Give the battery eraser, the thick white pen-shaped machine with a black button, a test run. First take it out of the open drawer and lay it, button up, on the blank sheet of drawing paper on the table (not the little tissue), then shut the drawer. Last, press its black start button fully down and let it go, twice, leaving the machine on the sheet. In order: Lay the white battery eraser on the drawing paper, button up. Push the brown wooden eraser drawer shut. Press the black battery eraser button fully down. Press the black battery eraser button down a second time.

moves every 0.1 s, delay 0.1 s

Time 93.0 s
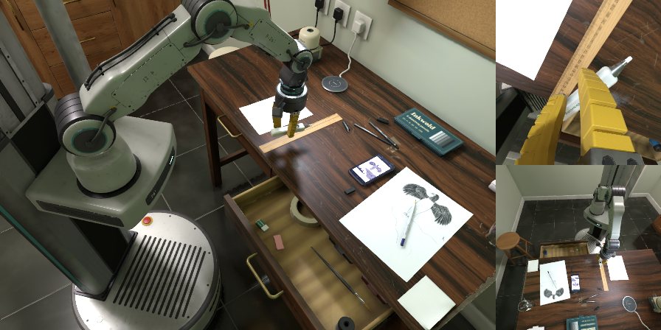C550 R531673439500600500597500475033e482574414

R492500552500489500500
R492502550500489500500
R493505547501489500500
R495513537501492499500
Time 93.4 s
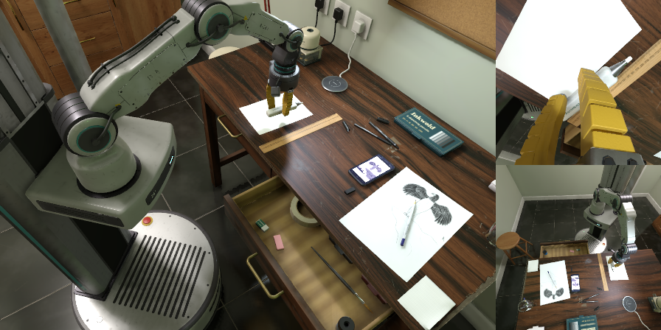C550 R528673462499600499600501492033e479584427

R496522526501494500500
R498525513
R499523504
R500515500
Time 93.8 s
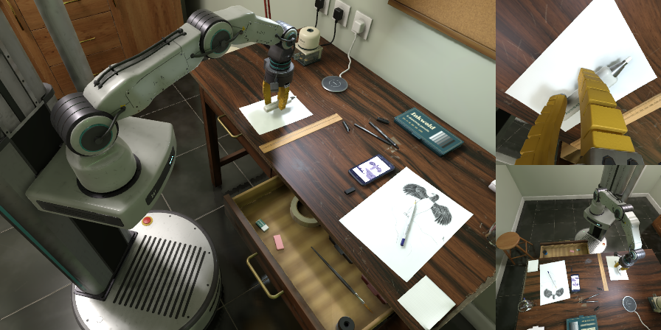C550 R526682474499600499600501501033e479597434

R500509499
R500503499
R500501499
hold
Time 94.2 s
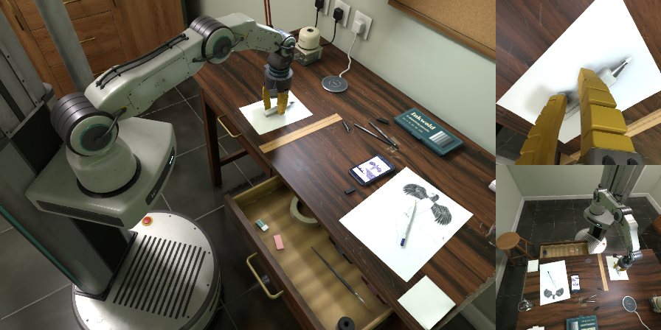C550 R526686475500600500600500501033e479600435

R500500499500500500500
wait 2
R499500499500500500525
hold
R500500499
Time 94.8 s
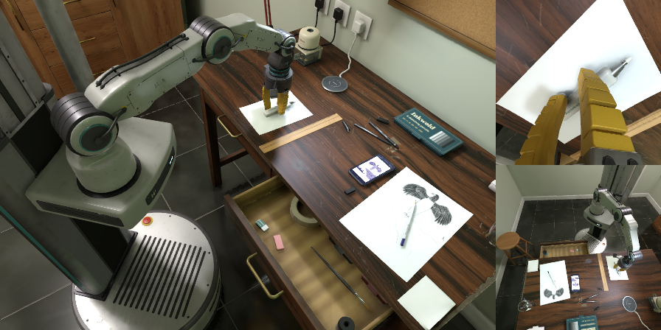C550 R526687475500600500600500501033e479600435

hold
hold
hold
hold
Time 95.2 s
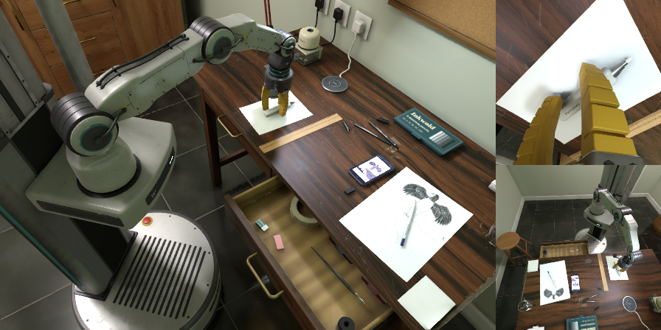C550 R526687475500600500600500501053e479600435

hold
hold
R499494499
R499488499
R499476496
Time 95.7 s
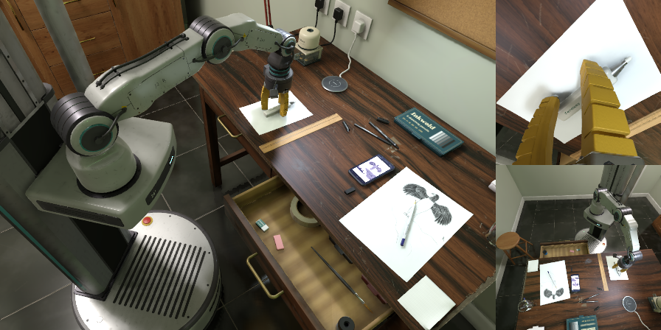C550 R526686475500600500600500501056e479600435

R499465492500502500500
R496468479500506500500
R493482464500511500500
R491492453500514500500
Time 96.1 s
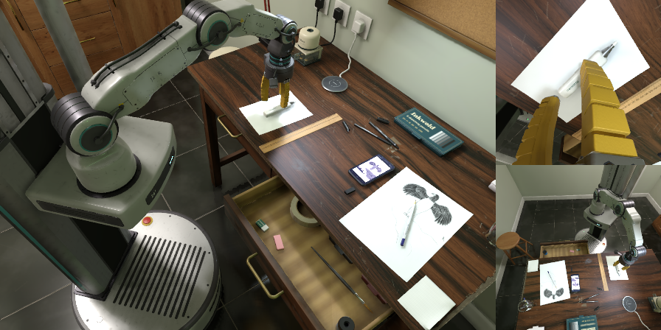C550 R525674470500600500600500497056e478587431

R490498449500515500500
R489502447500515500500
R489503447500515501500
R489502447500516501500
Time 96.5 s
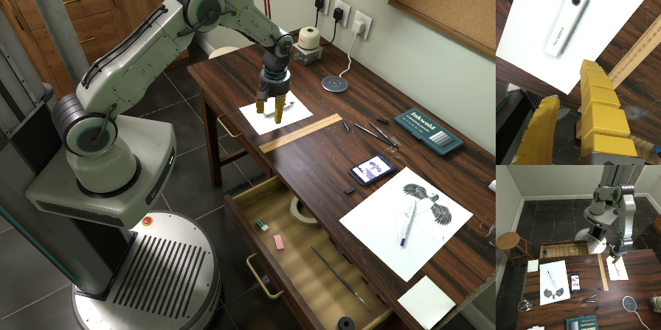C550 R521673449501600500597499475056e476571420

R489502447500516501500
R489503447500516501500
R490503447500516501500
R490502447500516501500
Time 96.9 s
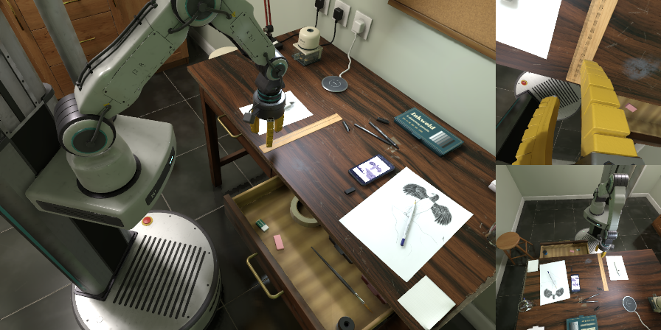C550 R515674426500600500588500453056e475562408

R489502447500515500500
R489503448500515500500
R490503448500516500500
R490503447500516501500
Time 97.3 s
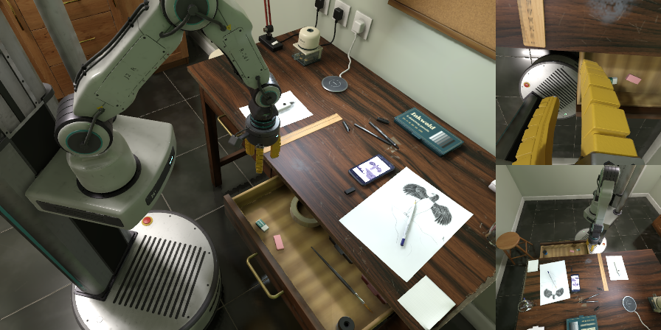C550 R510675404500600500574500433056e475558395

R489502447500516501500
R489502447500516500500
R490503447500515500500
R490503447500515500500
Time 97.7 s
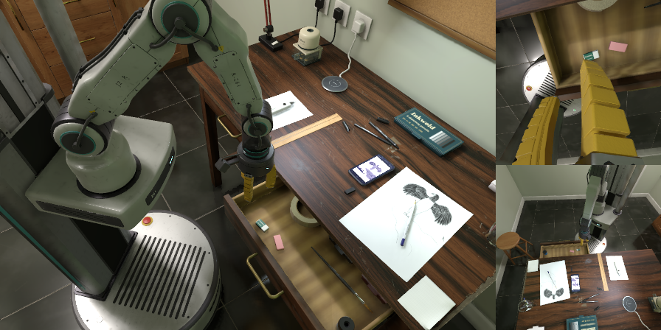C550 R504676381500600500556500417056e475556381

R490503448500516500500
R490503448500516500500
R490503447500515500500
R490504447500515500500
